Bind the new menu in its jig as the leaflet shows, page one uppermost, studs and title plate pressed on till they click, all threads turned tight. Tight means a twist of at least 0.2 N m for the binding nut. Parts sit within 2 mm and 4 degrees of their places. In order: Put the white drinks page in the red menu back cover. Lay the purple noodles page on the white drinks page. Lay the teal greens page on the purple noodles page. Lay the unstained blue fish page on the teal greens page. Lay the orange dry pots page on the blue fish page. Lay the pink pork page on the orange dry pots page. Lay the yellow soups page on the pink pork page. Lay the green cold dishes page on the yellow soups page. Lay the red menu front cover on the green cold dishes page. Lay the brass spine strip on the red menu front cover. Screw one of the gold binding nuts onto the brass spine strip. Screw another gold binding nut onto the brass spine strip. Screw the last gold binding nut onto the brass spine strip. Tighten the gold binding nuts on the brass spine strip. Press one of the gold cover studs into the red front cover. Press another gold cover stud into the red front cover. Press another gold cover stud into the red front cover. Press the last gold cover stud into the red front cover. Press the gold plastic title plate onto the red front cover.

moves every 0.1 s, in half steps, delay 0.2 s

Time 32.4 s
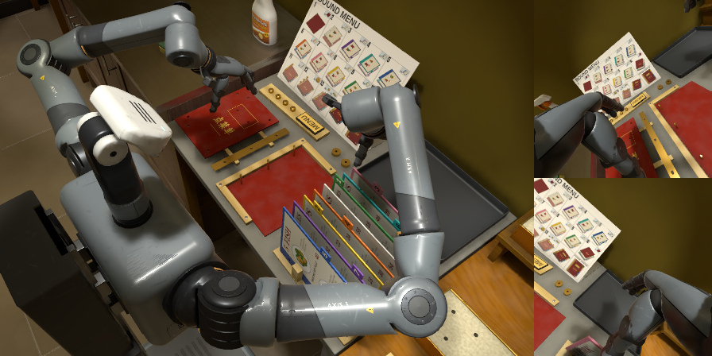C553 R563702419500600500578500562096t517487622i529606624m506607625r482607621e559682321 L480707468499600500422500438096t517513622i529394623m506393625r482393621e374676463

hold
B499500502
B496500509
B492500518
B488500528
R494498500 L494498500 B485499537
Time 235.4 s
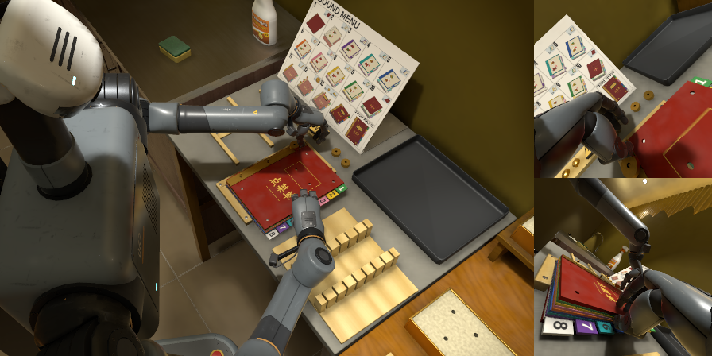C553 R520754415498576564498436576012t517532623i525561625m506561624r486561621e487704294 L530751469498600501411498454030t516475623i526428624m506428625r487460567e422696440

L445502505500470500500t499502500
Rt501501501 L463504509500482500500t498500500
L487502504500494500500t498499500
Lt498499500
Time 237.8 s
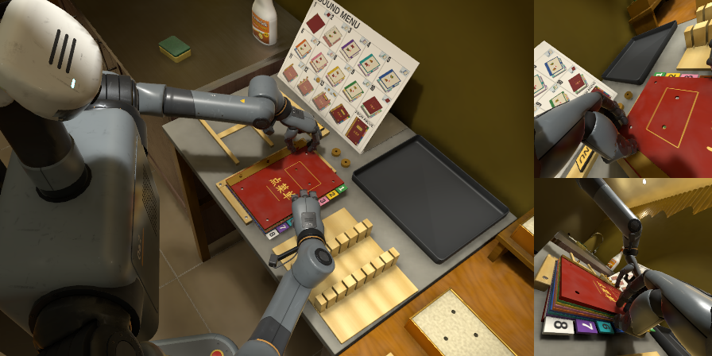C553 R520753415498576565498435576011t517533623i525561625m506561624r486561621e487704294 L523751466498600501401498490034t524478624i526428624m506428625r487460567e415686447

L536500527501470499500t493493499
R501502501t501502500 L540500500501470499500t497493499
L530498479500468500500t501492500
Rt501502500 L512498470500468500500t504494500
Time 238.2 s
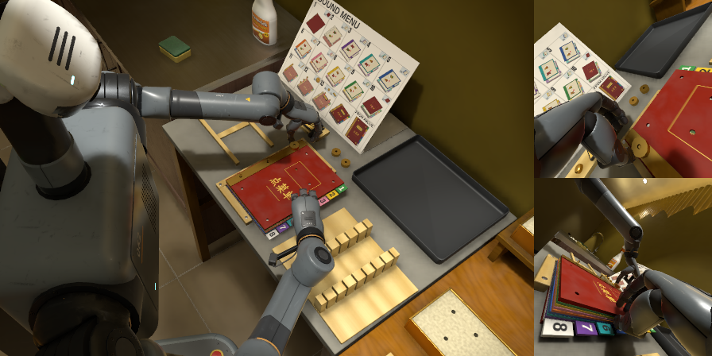C553 R520753416498577564498436577013t516532624i525561625m506561624r486561621e487704294 L527751474498600501404499472039t512483624i526428624m506428625r487460567e418689446

L491500463500468500500t507498501
L470502468501466501500t506503501
L450504488501466501500t503505501
L445504508500470500500t501505500
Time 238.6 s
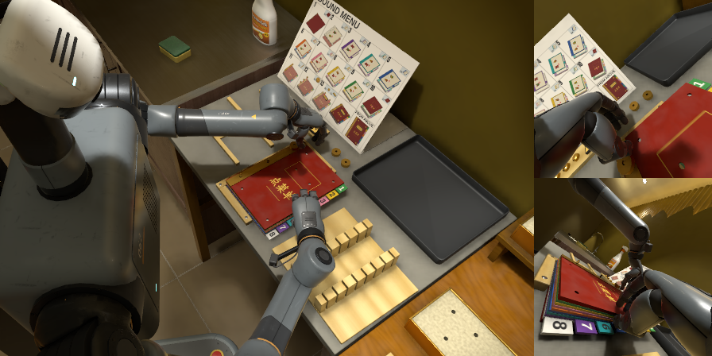C553 R520754415498576564498436576012t517533624i525561625m506561624r486561621e487704294 L529751467498600501413498450029t516473623i526428624m506428625r487460567e421697439

L462502510500482500500t500503500
L487502504500492500500t499502500
L500502500t499500500
Lt499500500
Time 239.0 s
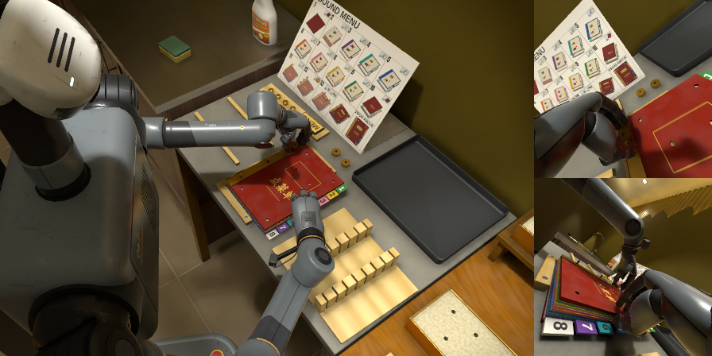C553 R520753415498576564498435576012t517532624i525561625m506561624r486561621e487704294 L520751467498600501423499436034t518478623i526428624m506428625r487460567e414700432

hold
hold
L500502500t500494500i500505500m500506500
L500504500t500489500i499510500m500511500
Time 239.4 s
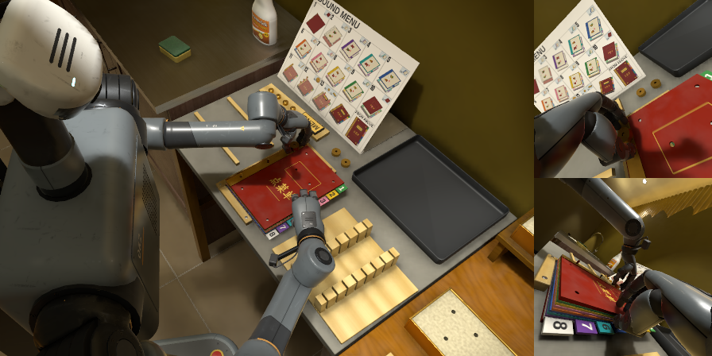C553 R520753415498576564498435576012t517532624i525561625m506561624r486561621e487704294 L520751467498600501424499435034t517479624i526428624m506428625r487460567e414700431

Lt500489500i499511500m500511500
Lt500492498i500503499m500503498
L500506503t502478492i500507497m500508495r500500497
Lt504465484i499513494m500515491
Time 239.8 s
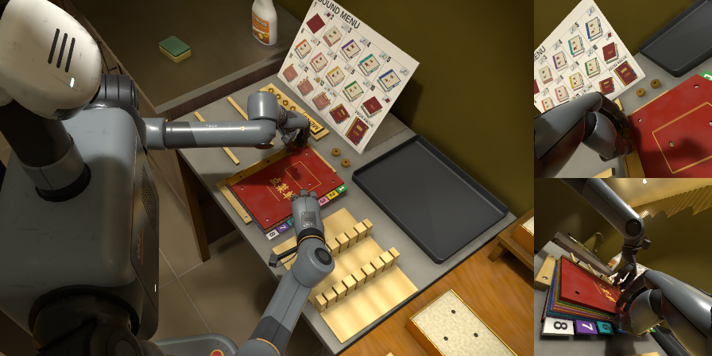C553 R520753415498576565498435576012t517532624i525561625m506561624r486561621e487704294 L520751467498600501424499435020t517473624i525436625m506436625r487460567e415700431

Lt505463483i499515494m500517492r500500497
Lt504464483i499517494m500518492r500500497
Rt501502499 Lr500500497
Lm500519492r500500497
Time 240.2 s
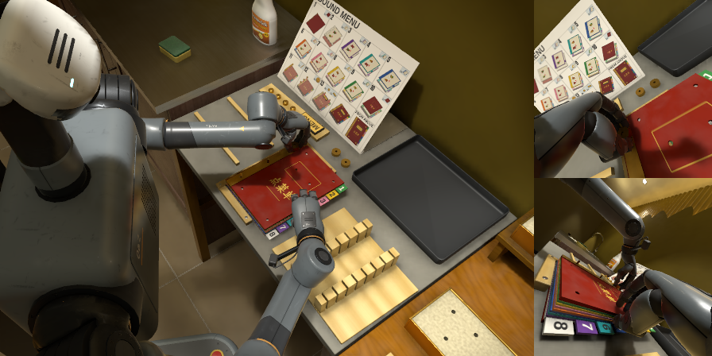C553 R520753415498576565498435576012t517532624i525561625m506561624r486561621e487704294 L520752467497600501424499435016t517469623i525437623m506436623r487460564e415700431

Lr500500497
hold
Lr500499498
hold
